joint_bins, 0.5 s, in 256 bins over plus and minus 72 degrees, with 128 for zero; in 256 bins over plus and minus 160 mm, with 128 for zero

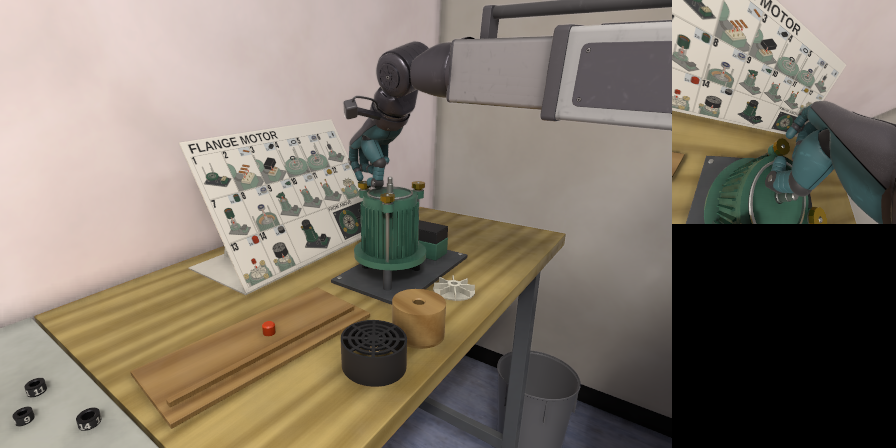R joints 11 93 109 -14 -58 24, 730 -153 994, 0 0 -100, 86 -51 0, 14, tips 17 24 104, 17 71 105, 6 36 86, -9 32 78, -18 32 70. Torso joints 667. Base. Camera 296 501 1194, 58 -74 -33, -80 -60 -4

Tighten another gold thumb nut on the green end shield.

128 127 128 128 129 128 26 128 132 127 129 125 128 128 128 128 128 128 128 128 128 128 128 128 128 128
